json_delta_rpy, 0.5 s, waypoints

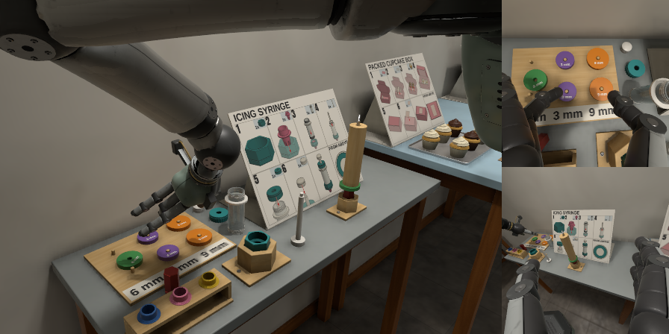R 450 -358 371, 65 70 -30, 71 -70 -10, 126, tips 0 -75 145, 23 74 147, 0 74 147, -23 74 147. L 521 372 120, 59 14 -80, 26 -97 3, 62, tips 0 41 145, 23 -99 132, 0 -39 146, -23 -103 129. Base. Camera -199 514 545, 85 -34 -41, -37 -93 2

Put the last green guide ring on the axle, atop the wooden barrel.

{"right": {"position": {"x": 0.2, "y": -0.2, "z": -0.4}}, "left": {"position": {"x": 2.2, "y": 120.7, "z": -53.6}, "rotation": {"roll": 0.4, "pitch": 3.0, "yaw": 15.7}, "grip": 0.50, "thumb": {"thumb_x": 0.0, "thumb_y": 0.4, "thumb_z": 0.0}, "index": {"index_x": 0.0, "index_y": -4.0, "index_z": -3.8}, "middle": {"middle_x": 0.0, "middle_y": -0.8, "middle_z": 0.0}, "ring": {"ring_x": 0.0, "ring_y": -0.1, "ring_z": 0.3}}, "base": {"forward": -0.1, "left": 0.1, "turn_left": 0.0}}
